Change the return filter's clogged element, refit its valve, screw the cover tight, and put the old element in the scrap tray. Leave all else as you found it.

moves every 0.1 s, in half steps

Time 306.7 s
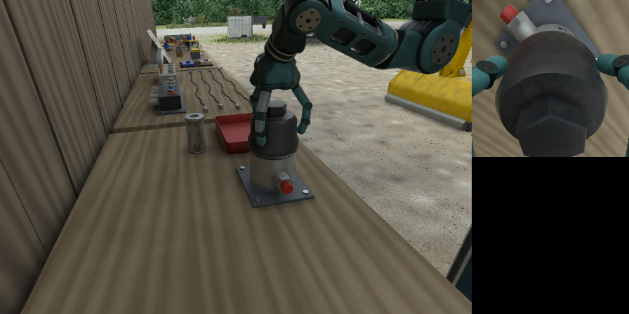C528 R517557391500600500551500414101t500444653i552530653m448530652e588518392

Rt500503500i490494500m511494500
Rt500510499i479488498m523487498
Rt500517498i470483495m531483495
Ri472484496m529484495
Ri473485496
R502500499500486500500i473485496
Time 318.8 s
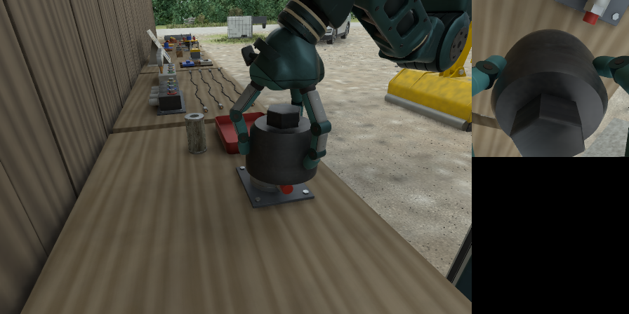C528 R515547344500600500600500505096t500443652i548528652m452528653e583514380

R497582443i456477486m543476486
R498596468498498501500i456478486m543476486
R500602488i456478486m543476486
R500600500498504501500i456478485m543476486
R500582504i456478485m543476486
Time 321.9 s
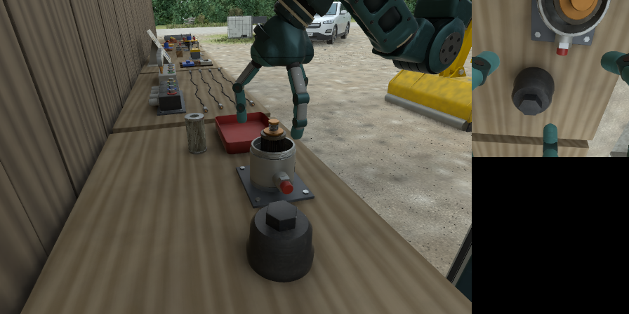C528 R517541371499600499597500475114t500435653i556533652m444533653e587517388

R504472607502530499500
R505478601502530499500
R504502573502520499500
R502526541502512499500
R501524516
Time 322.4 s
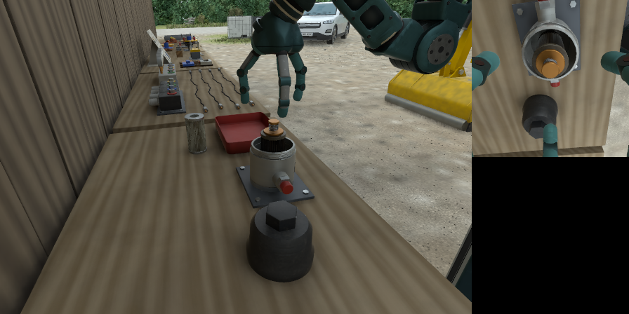C528 R518541390500600499590499457114t500435653i556533652m444533653e589518394

hold
hold
hold
R500510500t500505500i498499500m502499500
R500520500t500510500i493496500m507496500
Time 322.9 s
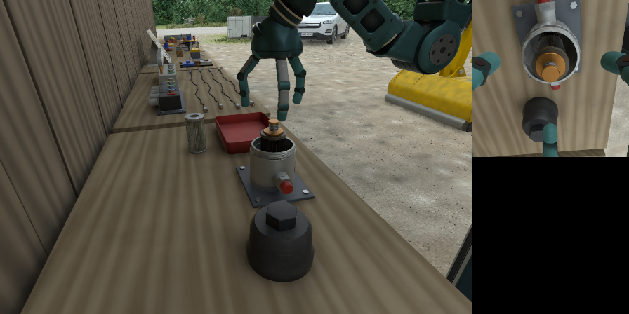C528 R517543390500600500590500457111t500437653i556532652m444532653e589518394

R500530500t500513500i490494500m510494500
R500536500t500509500i489494500m510494500
R500534500i490494500m510494500
R500528500t500502500i490494500m510494500
R500522500t500504500i490494500m510494500
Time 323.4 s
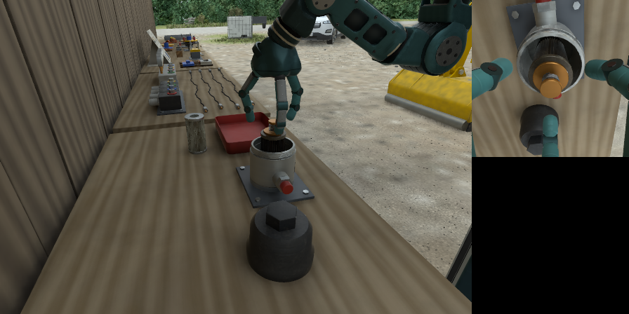C528 R518552390500600500590500457080t500448653i540523652m460523653e593519395

R500516500t500507500i490494500m510494500
R500508500t500512500i490494500m511494500
Rt500512500i490494500m511494500
Rt500512500i489494500m511494500
Rt500512500i490494500m511494500
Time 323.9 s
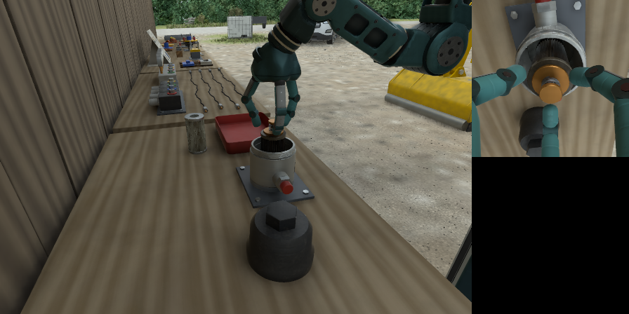C528 R517553390500600500590500457046t500465653i525515653m475515653e594519395

Rt500512500i489494500m511493500
Rt500512500i489494500m511493500
Rt500513500i489494500m511493500
Rt500513500i495497500m506497500
Rt500507500i498499499m503498499
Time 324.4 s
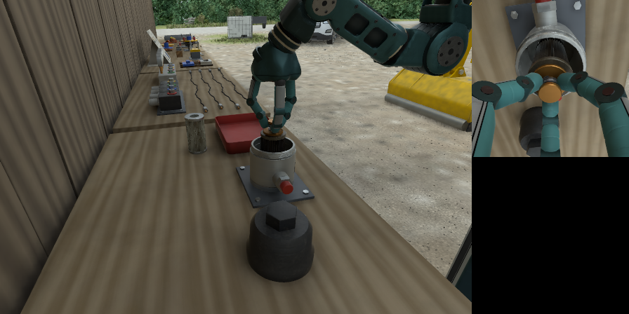C528 R517553390500600500590500457018t500482654i515509654m486508654e594519395

Rt500501497i493496495m508496495
R500492500t500505495i486492491m514492491
R500476500t500510493i481490489m518490488
R494458494500498500500i483491491m517491490
R484450486500496500500
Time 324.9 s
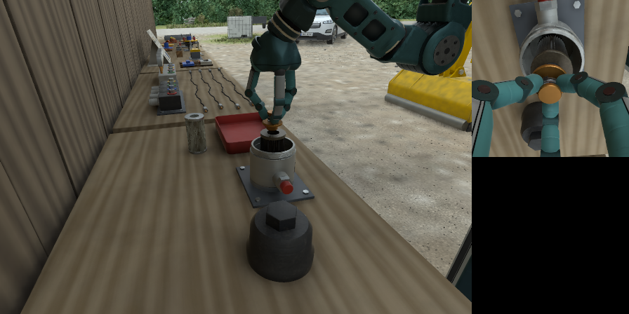C528 R517547389500600500591500458015t500482651i514508652m488507652e592519394

R462468467500492500500t500509496
R436498448500488500500
R424520437500486500500
R420528434500486500500
R426536436500488500500
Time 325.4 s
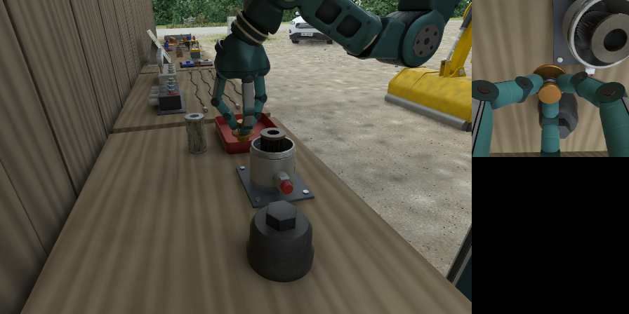C528 R499549374501600500595499469015t500482651i514508652m488507652e577514388

R431544440499488503500
R444562453499492503500
R460582466498494501500
R475594480
R490600492
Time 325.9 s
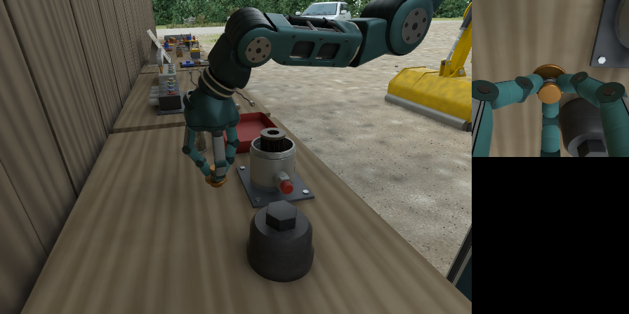C528 R487570364501600500597499474015t500482651i514508652m488507652e566507382

R500584500499500503500
R501560502
R501540502
R503528501
R501514502
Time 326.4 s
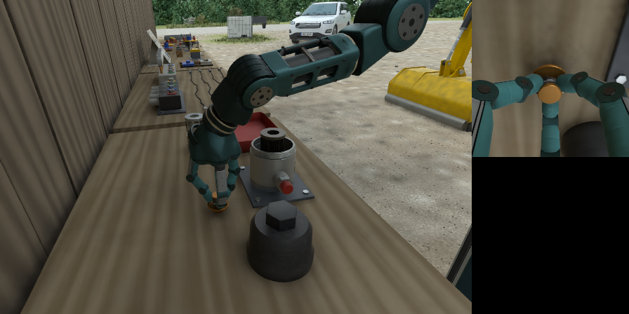C528 R487583364500600500597500474015t500482651i514508652m488507652e564506381

R500504500
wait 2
Rt500506497i489494494m511494494
R500500500500502500500t500501500i497498499m503499499
R500500500500504500500t500499500i501500500m499500500
Rt500499500i501501500m499501500
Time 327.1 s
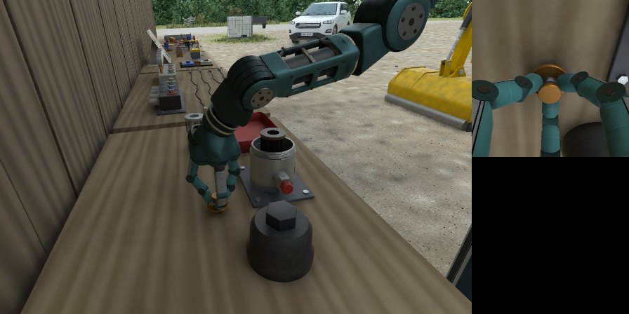C528 R487583364500600500596500473018t500481652i515508653m486508653e563506381

R500500500500502500500t500498500i502501500m499501500
R500500500500502500500t500498500i502501500m498501500
R500500500500504500500t500492500i507504500m492505500
R501496502t500487501i511507500m487507500
R501474502t500483501i515509500m484509500
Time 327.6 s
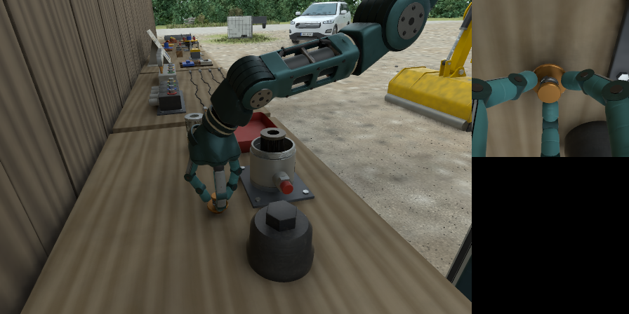C528 R487583364500600500596500471034t500473652i521512653m480512653e563506381

R500450500t500482501i516509500m483510500
R500424500500498500500t500481500i517510500m483510500
R504408502t500481500i517510500m483510500
R510404508t500482500i517510500m483510500
R521410518t500484499i515509499m485509499
